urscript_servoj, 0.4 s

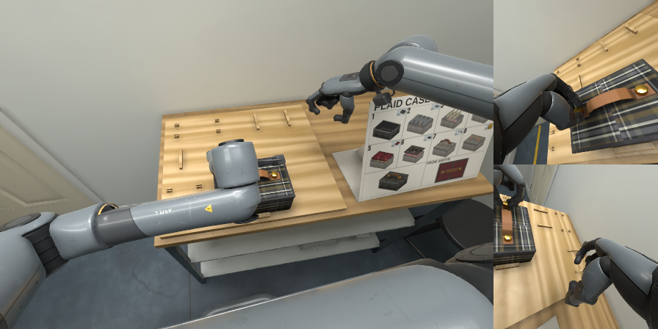R joints 15 92 -22 118 96 -45 -12, 528 -328 212, 0 0 -100, 76 65 0, 21, tips 17 20 108, 26 72 109, 6 44 74, -13 40 66. L joints 46 26 -74 119 16 -105 98, 443 -43 136, -4 1 -100, -98 -18 4, 10, tips 17 -33 124, 25 -59 125, 6 -60 124, -13 -42 58. Torso joints 706. Base. Head -13 55. Camera 120 -16 650, 56 -13 -82, -22 -98 0
servoj([0.2702, 1.6124, -0.3890, 2.0607, 1.6795, -0.7916, -0.2068]) # right
rq_move(199) # right
set_thumb([0.017, 0.020, 0.108]) # right
set_index([0.026, 0.072, 0.109]) # right
set_middle([0.006, 0.044, 0.074]) # right
set_ring([-0.013, 0.040, 0.066]) # right
servoj([0.7973, 0.4500, -1.2872, 2.0735, 0.2749, -1.8412, 1.7018]) # left
rq_move(228) # left
set_thumb([0.017, -0.033, 0.124]) # left
set_index([0.025, -0.059, 0.125]) # left
set_middle([0.006, -0.060, 0.124]) # left
set_ring([-0.013, -0.042, 0.058]) # left
set_torso([0.706])
set_base([0.000, 0.000, 0.0000])
set_head([-0.2221, 0.9602])

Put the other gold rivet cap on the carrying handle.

servoj([0.2697, 1.6131, -0.3887, 2.0615, 1.6793, -0.7911, -0.2062]) # right
rq_move(198) # right
set_thumb([0.018, 0.020, 0.108]) # right
set_index([0.026, 0.073, 0.109]) # right
set_middle([0.006, 0.044, 0.075]) # right
servoj([0.7834, 0.4529, -1.3050, 2.0594, 0.2559, -1.8193, 1.7078]) # left
rq_move(255) # left
set_thumb([0.018, -0.039, 0.122]) # left
set_index([0.025, -0.057, 0.124]) # left
set_middle([0.006, -0.057, 0.124]) # left
set_base([0.000, 0.000, -0.0004])
set_head([-0.2208, 0.9601])
